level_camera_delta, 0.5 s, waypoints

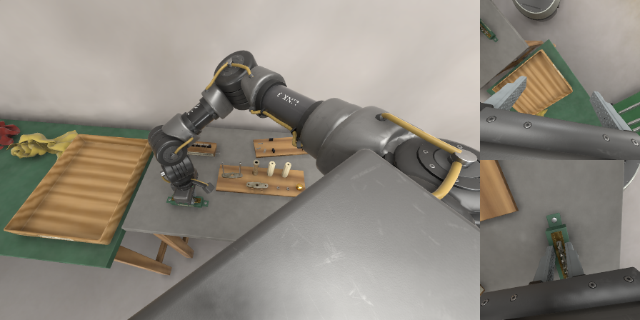R -173 656 292, -1 100 0, -10 0 -99, 19. L -573 255 83, 0 100 0, -82 0 -57, 110. Head -35 55. Camera 699, 0 82 57, 100 0 0

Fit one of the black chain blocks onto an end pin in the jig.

R505473503500498500500 L500500500500500500500
